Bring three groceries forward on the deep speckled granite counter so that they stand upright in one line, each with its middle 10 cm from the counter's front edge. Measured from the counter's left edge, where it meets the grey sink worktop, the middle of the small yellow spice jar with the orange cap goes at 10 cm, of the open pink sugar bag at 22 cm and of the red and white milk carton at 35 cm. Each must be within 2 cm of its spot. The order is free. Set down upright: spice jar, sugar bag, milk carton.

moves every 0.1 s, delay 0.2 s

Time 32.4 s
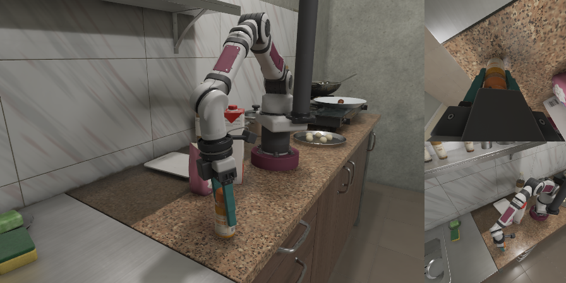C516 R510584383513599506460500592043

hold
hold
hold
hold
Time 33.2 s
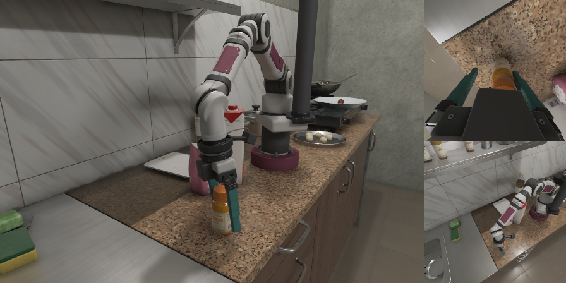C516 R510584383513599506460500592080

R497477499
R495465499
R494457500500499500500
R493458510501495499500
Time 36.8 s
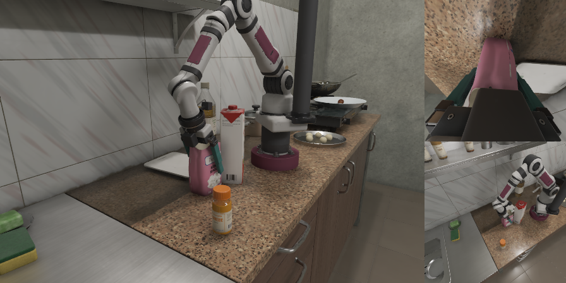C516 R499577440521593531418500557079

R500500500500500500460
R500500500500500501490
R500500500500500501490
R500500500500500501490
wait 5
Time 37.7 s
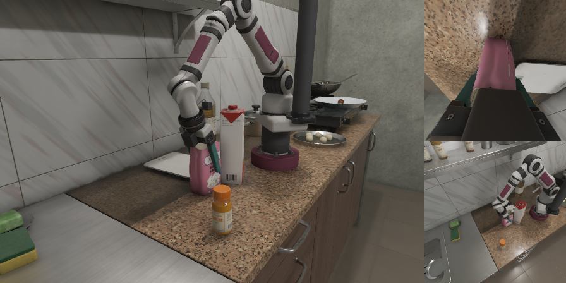C516 R499577440522593531418500557060

hold
R500493500
R501486498
R504483487
R509482474
R515487463
R520494457
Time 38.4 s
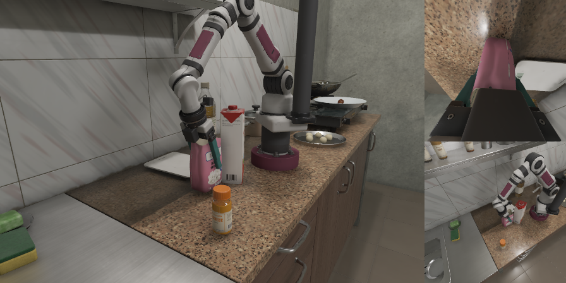C516 R501573437521593531418500557060

R527498459
R533498462
R536498467
R536498473
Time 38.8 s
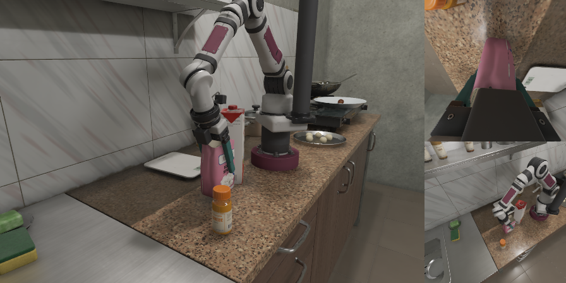C516 R511571420520593531418499557060

R530497479
R522497486
R512497493
hold
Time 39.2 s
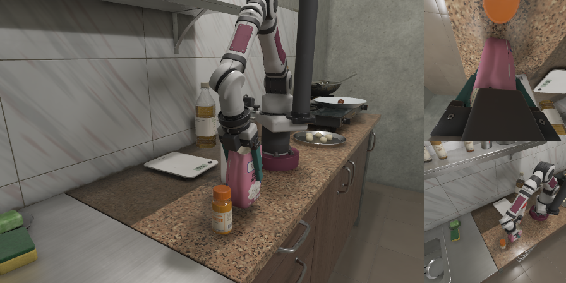C516 R526571410521593531418499557060

hold
hold
R499504499
R500510499
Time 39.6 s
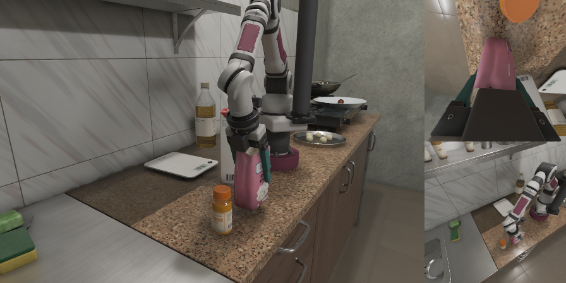C516 R528571409521593531418500557060

R500511500
R500508500
R499505500
R499502500
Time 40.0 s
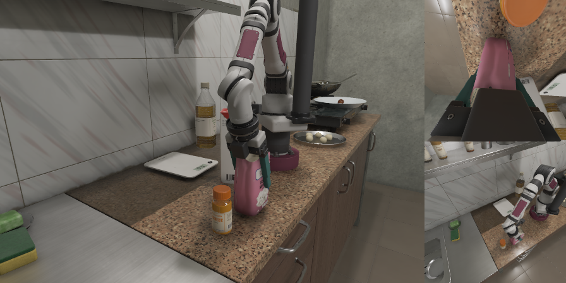C516 R528576409521593531418500557060

hold
R500501500500500500520
hold
hold
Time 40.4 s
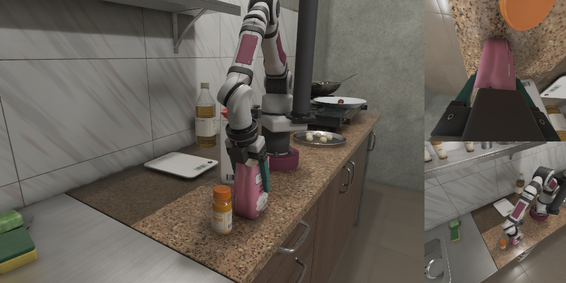C516 R528577409521593531418500557060

R500501500
hold
hold
R498489497
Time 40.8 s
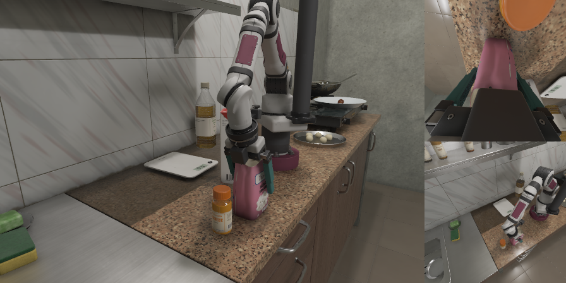C516 R528578409521593531418500557080

R495477493
R491466489
R489458486
R489453487500499500500
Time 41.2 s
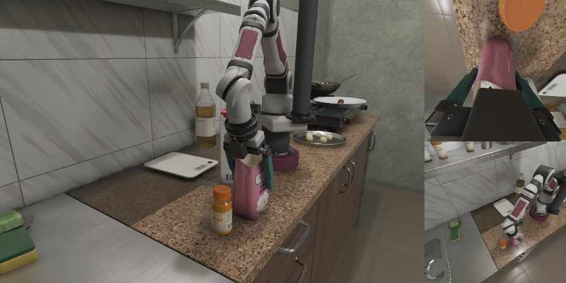C516 R526571407521593531418500557080

R490453492499498500500
R493457509497495501500
R496461526495493502500
R497465536494491503500
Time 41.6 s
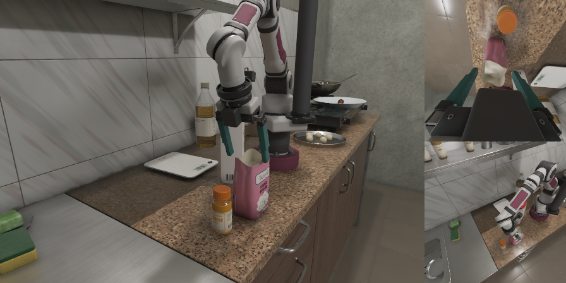C516 R522551403520594529416501555080

R498468540494490503500
R499472543494489503500
R499477546493488503500
R499483548493488504500
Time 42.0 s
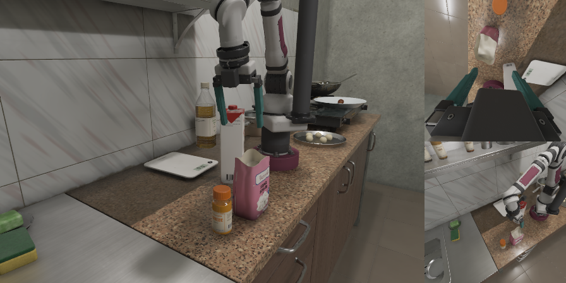C516 R520536418513597521410503543080

R499488549493488504500
R499493550493487504500
R499497549493487504500
R499500541495490503500
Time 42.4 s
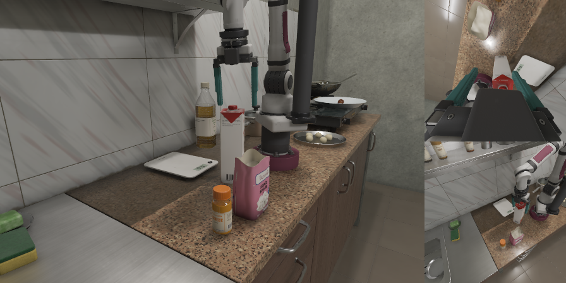C516 R519529439504600508403502526080

R500501531497492502500
R500501517
hold
R500501501501500500500
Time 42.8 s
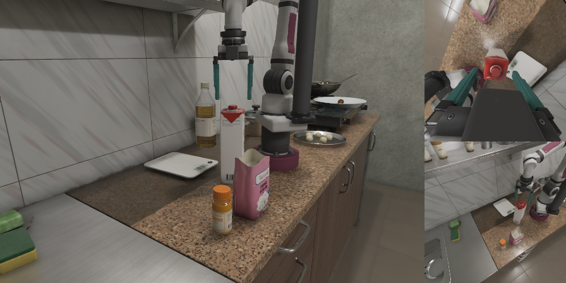C516 R518529455500600499401500512080

hold
hold
R499507499500503500500
R498517497500507500500
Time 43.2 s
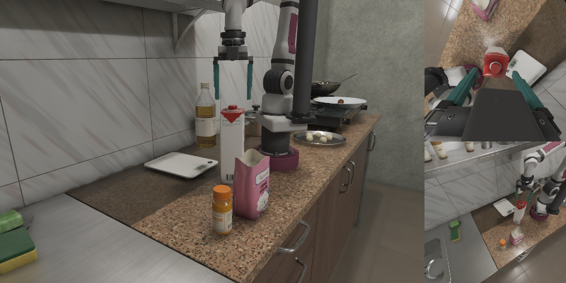C516 R518529455500600500401500512080

R499526498
R500532499
R500535500
R500534500
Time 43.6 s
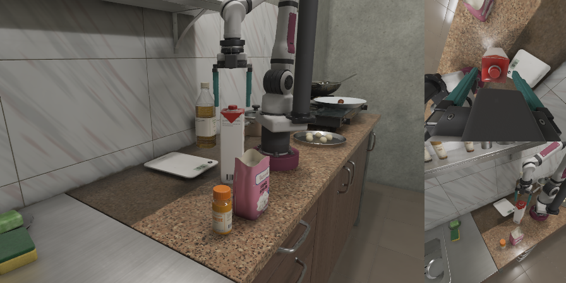C516 R517538454500600500402500518080

R501527500
R501520500
R500510500
hold
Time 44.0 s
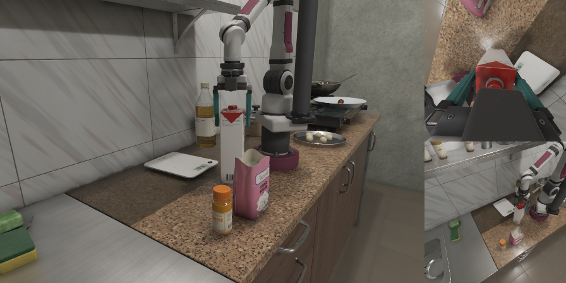C516 R518552454500600500402500518080

hold
R500500501500501500460
R500500501500501500460
R500500500500500500460
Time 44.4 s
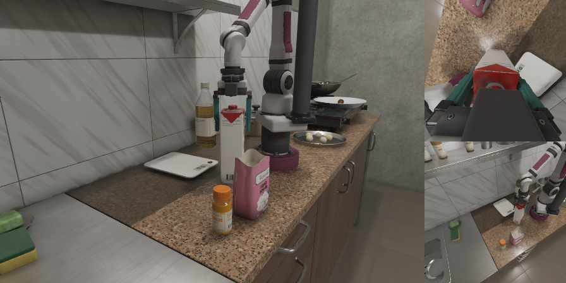C516 R517553454500600500402500518080

R500500500500500500490
R500500500500500500490
R500500500500500500490
hold
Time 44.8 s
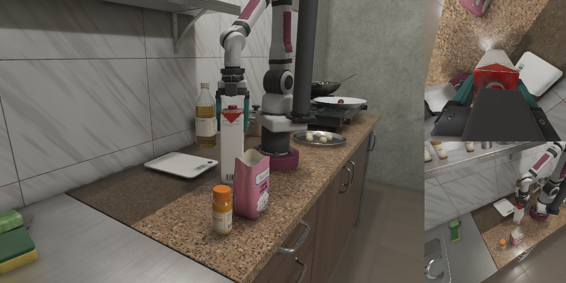C516 R518553455500600500402500519067

hold
hold
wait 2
R500495500
R501489499
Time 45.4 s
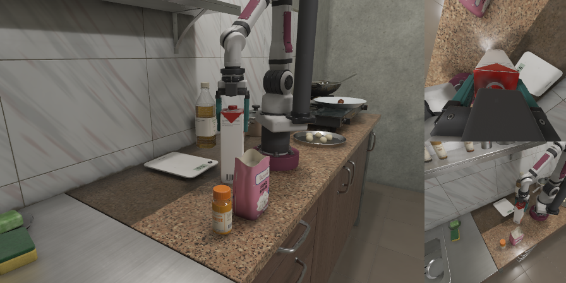C516 R518553455500600500402500519067

R506484494
R513484487
R522486480
R529491475
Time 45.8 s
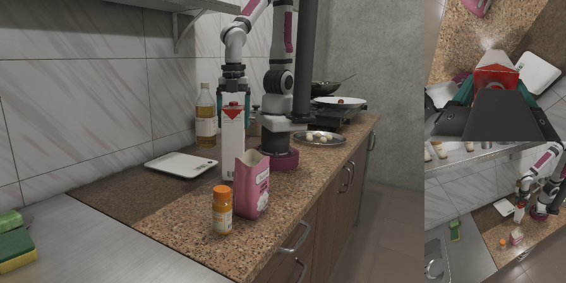C516 R520549453500600501402500519067

R532496472
R533498471
R532498473
R529497476
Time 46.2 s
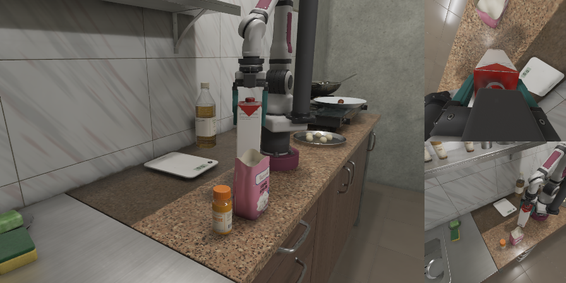C516 R533547443499600501402499519067

R523497481
R516498486
R509498492
R503497497
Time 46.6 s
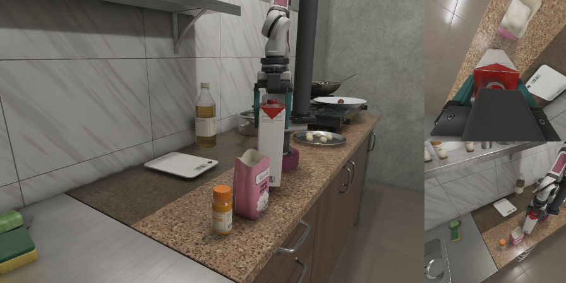C516 R544547434500600500402500519067

hold
hold
R500504500
R500510500
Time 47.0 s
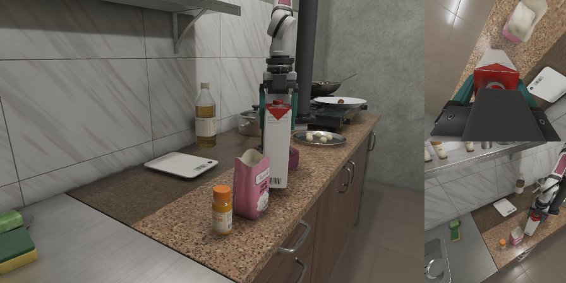C516 R546547433500600500402500519067

R500511501
R500508500
R500505500
R500502500
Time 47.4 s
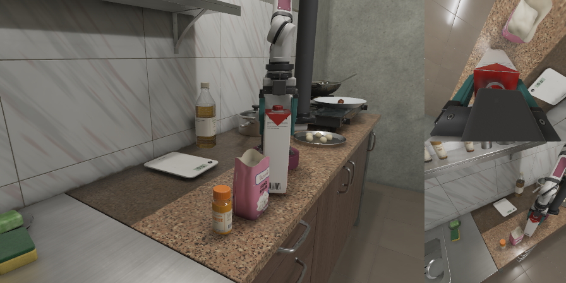C516 R546552433500600500402500519067

R500500500
R500501500500500500513
hold
hold
